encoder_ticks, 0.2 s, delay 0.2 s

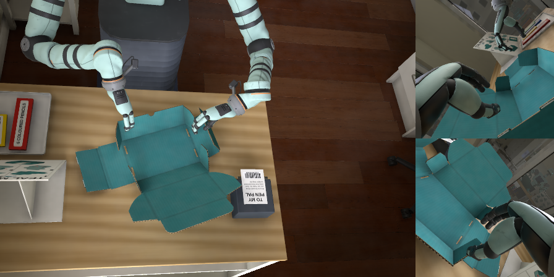R joints 48 27 -32 116 61 -111 73, 513 -62 137, 8 3 -100, 94 33 8, 46, tips 13 9 105, 18 68 105, 3 68 105. L joints 36 37 -6 100 104 -77 -22, 553 162 163, 27 -39 -88, -34 81 -47, 34, tips 13 -17 104, 18 -62 105, 3 -64 105. Torso joints 208. Base. Camera 1066 -64 1221, -40 21 -89, 7 98 19
2596,2359,1683,3365,2739,786,2880,46,13,9,105,18,68,105,3,68,105,2460,2468,1985,3180,3234,1170,1801,34,13,-17,104,18,-62,105,3,-64,105,208,0,0,2048

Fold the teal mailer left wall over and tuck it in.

2577,2423,1709,3340,2801,988,2592,31,13,17,104,18,60,105,3,61,105,2570,2439,1888,3160,3062,1146,1946,20,13,-23,103,18,-57,105,3,-60,105,208,0,0,2048
